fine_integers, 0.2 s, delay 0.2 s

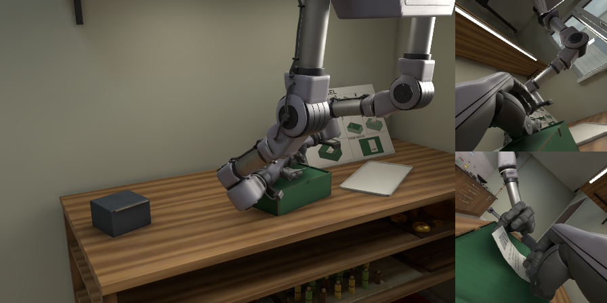R 346 -16 87, 13 58 -80, 5 81 59, 0, tips 21 44 80, 20 47 125, 5 44 74, -11 40 66, -27 37 59. L 264 0 113, -3 -94 -34, -16 34 -92, 21, tips 15 -28 124, 22 -65 126, 5 -65 125, -11 -40 66, -27 -38 60. Base. Camera -578 1000 525, 73 -63 -27, -66 -75 -3
34606,-1561,8663,1359,28791,9361,0,2105,4385,8037,2042,4740,12463,500,4379,7443,-1131,4017,6604,-2700,3741,5939,26393,14,11250,1730,-24736,17239,2137,1514,-2831,12406,2204,-6476,12552,500,-6459,12532,-1131,-4012,6584,-2708,-3780,5955,0,0,0

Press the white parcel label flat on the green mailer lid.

34578,-1605,8244,1352,28805,9284,0,2175,4435,8033,2038,4589,12433,500,4367,7396,-1111,3949,6676,-2691,3744,5930,24826,974,11316,1728,-24708,17265,2165,1500,-2775,12416,2234,-6465,12573,500,-6478,12539,-1151,-4027,6580,-2710,-3779,5964,1,6,0
